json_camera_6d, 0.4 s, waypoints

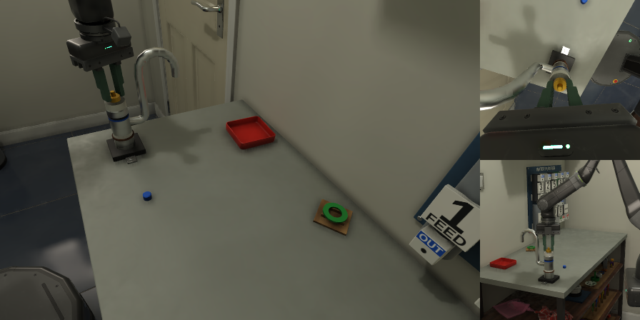R -284 -150 625, -7 75 66, -58 51 -64, 24. Base. Camera 481, 7 -75 -66
{"arm": {"position": [-0.284, -0.150, 0.625], "rotation": [0.814, 0.426, -0.395, -0.576, 0.508, -0.640], "gripper": 0.024}, "base": [0.000, 0.000, 0.000]}

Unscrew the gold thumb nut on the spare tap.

{"arm": {"position": [-0.284, -0.150, 0.626], "rotation": [0.949, -0.150, 0.277, 0.306, 0.646, -0.700], "gripper": 0.000}, "base": [0.000, 0.000, 0.000]}
